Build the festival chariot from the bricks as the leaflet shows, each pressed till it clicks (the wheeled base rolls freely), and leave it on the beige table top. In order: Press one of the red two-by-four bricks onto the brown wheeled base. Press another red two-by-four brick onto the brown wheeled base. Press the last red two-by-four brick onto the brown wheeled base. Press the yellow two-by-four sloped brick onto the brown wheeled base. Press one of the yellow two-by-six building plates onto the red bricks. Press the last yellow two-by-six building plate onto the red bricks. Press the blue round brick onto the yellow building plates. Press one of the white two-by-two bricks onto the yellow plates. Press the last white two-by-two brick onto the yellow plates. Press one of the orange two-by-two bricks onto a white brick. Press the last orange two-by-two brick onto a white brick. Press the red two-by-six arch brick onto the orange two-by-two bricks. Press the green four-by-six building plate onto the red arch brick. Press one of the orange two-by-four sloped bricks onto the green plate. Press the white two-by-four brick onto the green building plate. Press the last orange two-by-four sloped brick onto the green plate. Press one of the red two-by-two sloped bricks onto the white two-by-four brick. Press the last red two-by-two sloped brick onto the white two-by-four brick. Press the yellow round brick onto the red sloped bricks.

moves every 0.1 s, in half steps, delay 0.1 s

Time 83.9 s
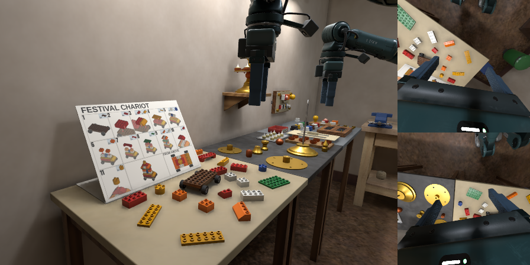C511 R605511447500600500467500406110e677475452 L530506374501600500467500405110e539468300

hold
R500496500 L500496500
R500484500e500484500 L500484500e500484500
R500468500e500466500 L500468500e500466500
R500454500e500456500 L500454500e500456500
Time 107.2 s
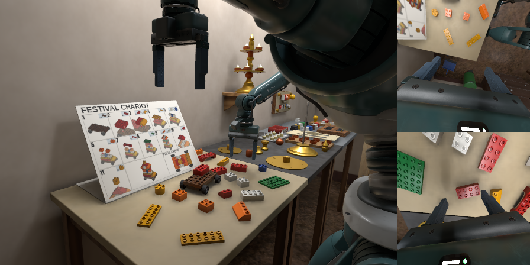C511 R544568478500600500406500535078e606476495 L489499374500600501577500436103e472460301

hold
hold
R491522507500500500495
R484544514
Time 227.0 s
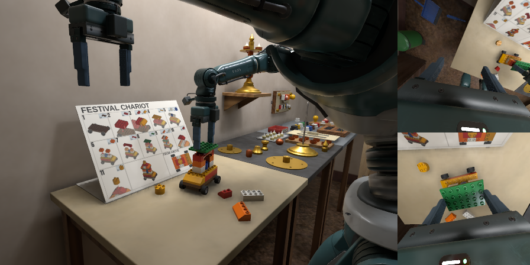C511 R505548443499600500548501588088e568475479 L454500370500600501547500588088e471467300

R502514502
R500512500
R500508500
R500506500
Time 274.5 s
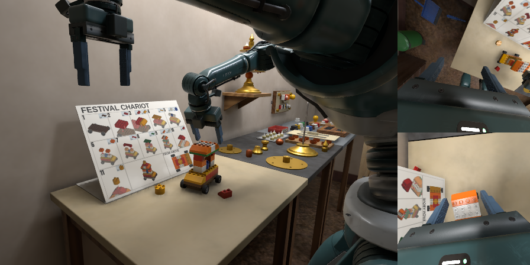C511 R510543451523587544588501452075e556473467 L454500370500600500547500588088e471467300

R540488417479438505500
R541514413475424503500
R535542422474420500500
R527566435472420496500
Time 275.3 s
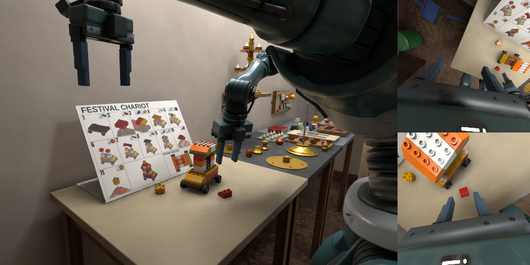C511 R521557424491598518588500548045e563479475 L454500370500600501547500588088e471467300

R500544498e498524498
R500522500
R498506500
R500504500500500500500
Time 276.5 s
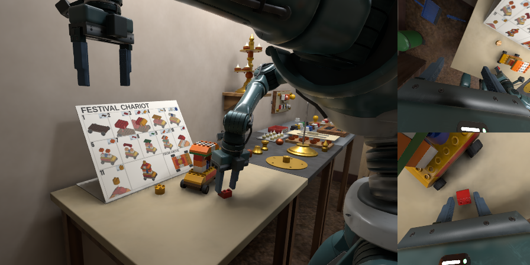C511 R521578423491599515585500553045e562492472 L454500370500600500547500588088e471467300

hold
R500500500500500500460
R500500500500500500460
R500500500500500500460
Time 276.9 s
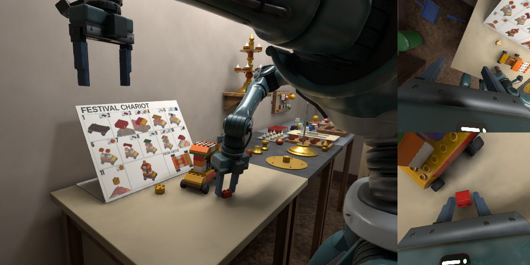C511 R521580423491598515585500553041e562492472 L454500370500600500547500588088e471467300

hold
hold
hold
R500474500
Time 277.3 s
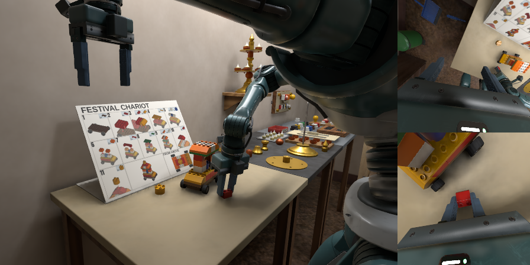C511 R521580423491598515585500553030e562492472 L454500370500600500547500588088e471467300

R500444500
R498412502e504440515
R495394503500494500500e506426515
R493408505500466500500
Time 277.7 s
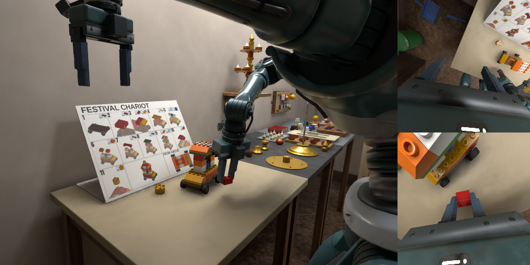C511 R521565423490598515584500554030e562486474 L454500370500600500547500588088e471467300

R493438505500436500500
R493460505500418500500
R492474503498412500500
R492480503498410500500e524478518
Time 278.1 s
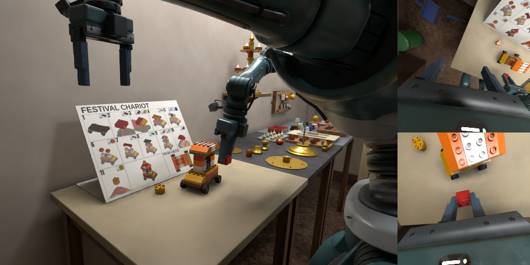C511 R519553424486598510556500583030e566474478 L454500370500600501547500588088e471468300

R492480503500410502500e522480515
R493480503500408502500e520482513
R493482505500408502500
R493482507500408502500
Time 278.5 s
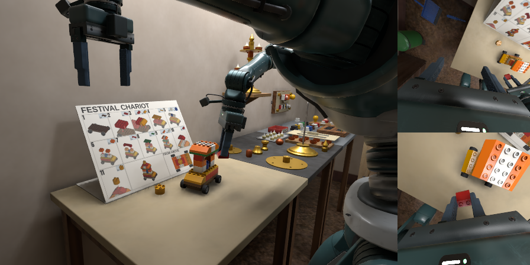C511 R518548425483599497484500599030e571470481 L454500370500600501547500588088e471467300

R493482507500408500500
R491482509500410500500
R486478514500414502500
R469462534500440502500
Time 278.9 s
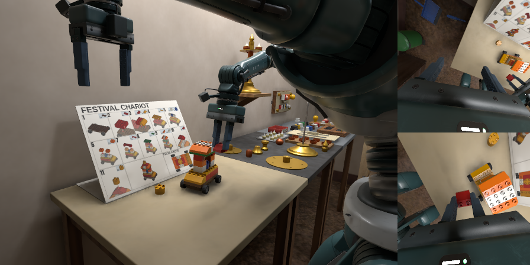C511 R516544427489599487426500567030e574470483 L454500370500600500547500588088e471467300

R450450555500468500500
R445466563502488500500
R450490555
R469510532
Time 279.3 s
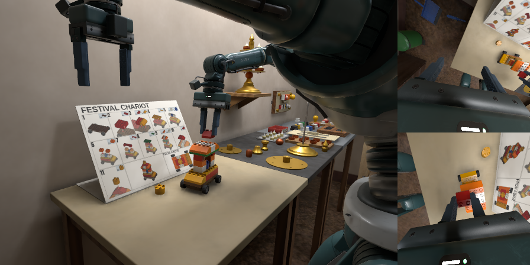C511 R506536438492599485413500549030e575469483 L454500370500600501547500588088e471467300

R490522511e494506497
R500520500
R500510500
R500506500
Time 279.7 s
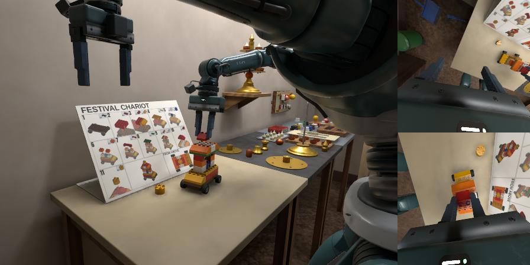C511 R504540440492599485413500549030e573470483 L454500370500600501547500588088e471467300

R500504500
hold
hold
hold
R500502500500498500500
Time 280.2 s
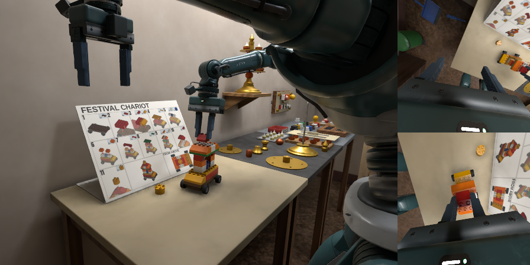C511 R504540441492599485413500549030e573471483 L454500370500600500547500588088e471467300

R500506502
R500512502498498498500
R500514500
R500512500500500500500
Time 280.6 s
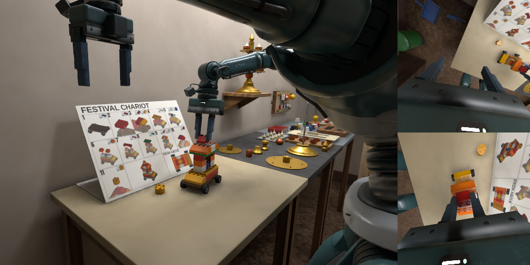C511 R503542441493599485412501548030e573472482 L454500370500600500547500588088e471467300

R500508500
R500506500
hold
hold
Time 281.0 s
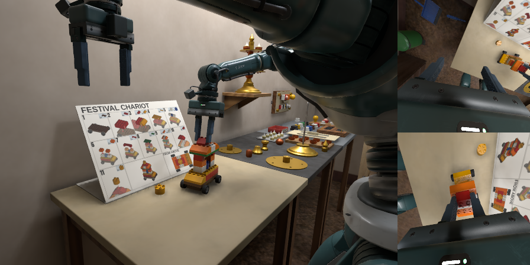C511 R503543441492599485412500548030e573473482 L454500370500600501547500588088e471467300

hold
hold
R500512500
R502520500
R502522500
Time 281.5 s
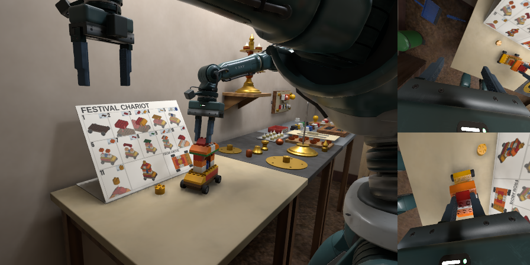C511 R503544441492599485412500548030e573473482 L454500370500600501547500588088e471467300

R502524500
R502526500
hold
hold
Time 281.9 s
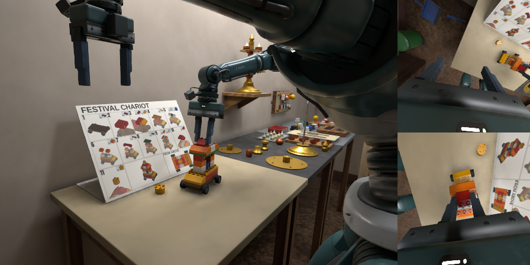C511 R503544440491599485412500548030e572473482 L454499370500600501547500588088e471467300

hold
hold
hold
R502516502
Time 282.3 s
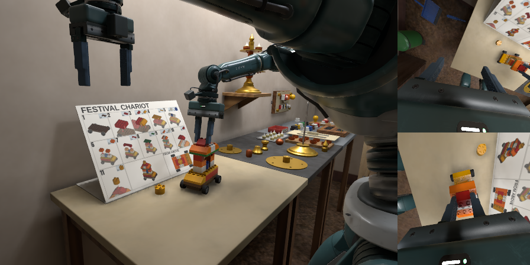C511 R503544440492599485412500548030e572473482 L454500370500600501547500588088e471467300

R502506502
R502502500
R502500500498500498513
hold
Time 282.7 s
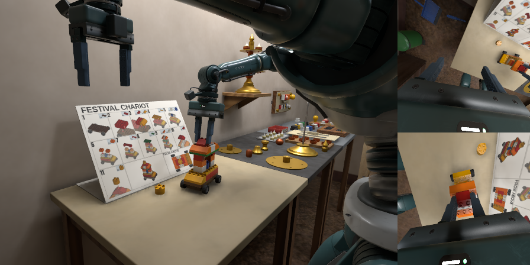C511 R503544441492599485412500548030e573473482 L454500370500600500547500588088e471467300

hold
hold
R498496500
R500476500
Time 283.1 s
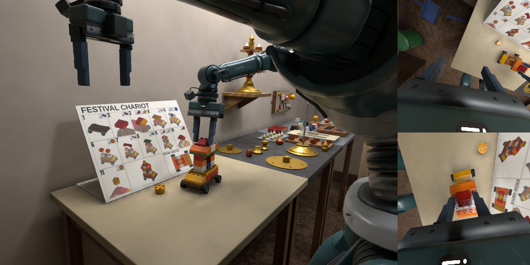C511 R504544441493599485412501548043e573473482 L454500370500600501547500588088e471467300

R501460508
R510468546
R518490585500500500503
R521514606
